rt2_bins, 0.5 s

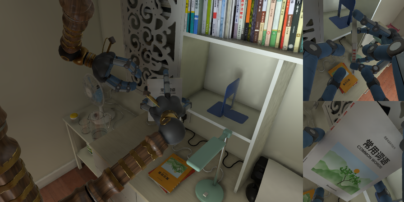R 674 -141 443, 68 69 -24, 71 -70 1, 138, tips 0 -82 179, 124 0 174, 1 76 179, -115 0 177. L 603 -30 531, 58 -71 -40, -14 -58 80, 53, tips 0 37 179, 36 0 179, 0 -36 179, -36 0 179. Camera 99 -636 931, 59 60 -54, 71 -71 0

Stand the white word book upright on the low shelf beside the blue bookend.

0 128 128 128 128 128 128 94 128 128 128 128 128 128 128 128 128 128 128 128 142 111 120 129 125 128 199 128 122 127 123 128 126 128 133 126 133 128 126
